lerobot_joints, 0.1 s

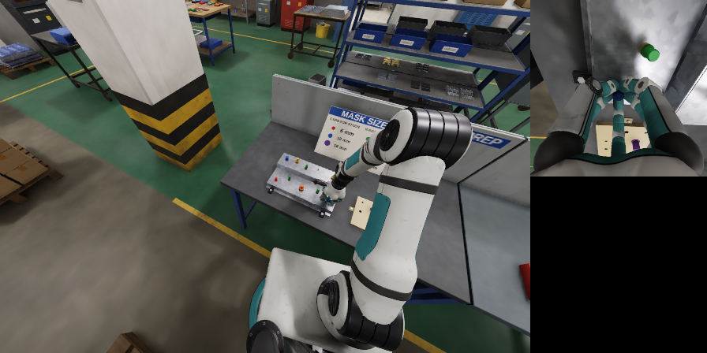R joints 1 38 117 2 25 61, 522 -8 50, 1 1 -100, 44 -90 0, 11, tips 0 -13 147, 12 -4 145, 8 10 147, -9 11 146, -13 -5 146. Torso joints 789. Base. Camera 13 204 866, 57 14 -81, 24 -97 0
{"j1.pos": 1.4, "j2.pos": 37.9, "j3.pos": 116.5, "j4.pos": 1.6, "j5.pos": 24.7, "j6.pos": 60.7, "grip.pos": 7, "thumb_x.pos": 0.0, "thumb_y.pos": -12.6, "thumb_z.pos": 146.7, "index_x.pos": 11.9, "index_y.pos": -3.7, "index_z.pos": 145.4, "middle_x.pos": 7.9, "middle_y.pos": 10.3, "middle_z.pos": 146.9, "ring_x.pos": -8.6, "ring_y.pos": 11.5, "ring_z.pos": 145.8, "little_x.pos": -13.3, "little_y.pos": -5.1, "little_z.pos": 146.1, "t1.pos": 788.6, "forward.pos": 0.0, "left.pos": 0.0, "turn_left.pos": 0.0}

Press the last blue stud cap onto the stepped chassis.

{"j1.pos": 1.5, "j2.pos": 37.4, "j3.pos": 116.7, "j4.pos": 1.6, "j5.pos": 25.1, "j6.pos": 60.6, "grip.pos": 0, "thumb_x.pos": 0.0, "thumb_y.pos": -2.2, "thumb_z.pos": 141.1, "index_x.pos": -0.3, "index_y.pos": -0.2, "index_z.pos": 137.9, "middle_x.pos": -3.1, "middle_y.pos": -2.1, "middle_z.pos": 137.9, "ring_x.pos": 0.0, "ring_y.pos": -0.3, "ring_z.pos": 138.5, "little_x.pos": 0.4, "little_y.pos": 0.3, "little_z.pos": 137.6, "t1.pos": 788.5, "forward.pos": 0.1, "left.pos": 0.0, "turn_left.pos": 0.0}
